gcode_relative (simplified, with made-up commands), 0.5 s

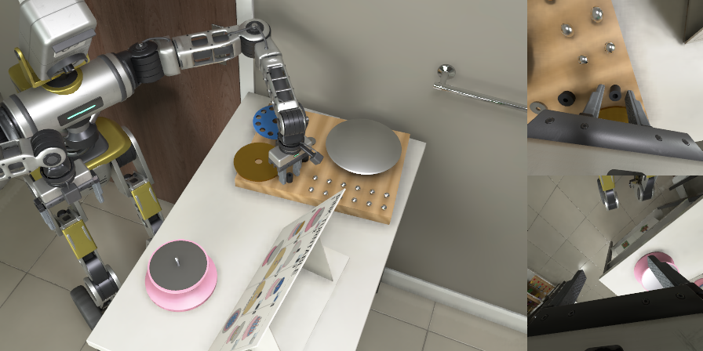R 320 -139 233, 0 0 -100, 0 100 0, 110. L 436 402 55, 0 0 -100, -2 -100 0, 38. Base. Camera 1205 -287 1307, -50 39 -77, 62 78 -1

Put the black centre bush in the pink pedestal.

T2 G91 G1 X0.7 Y-7.4 Z11.6 A0.0 B0.0 C0.0 S9.0
